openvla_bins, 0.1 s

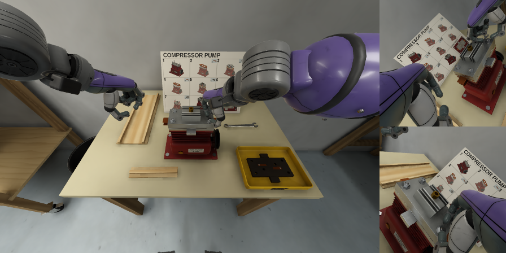R 66 -20 408, 0 67 74, -37 -69 63, 8, tips 17 30 106, 18 64 108, 7 43 74, -10 40 65. L -165 -39 363, 0 67 75, -50 65 -57, 9, tips 18 -30 107, 18 -64 108, 7 -44 74, -10 -40 66. Base. Head 0 48. Camera 476, 0 -67 -74

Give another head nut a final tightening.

128 128 128 128 128 128 3 128 128 128 128 128 128 128 128 128 128 128 128 128 128 128 128 128 128 25 128 128 128 128 128 128 128 128 128 128 128 128 128 128 128 128 128
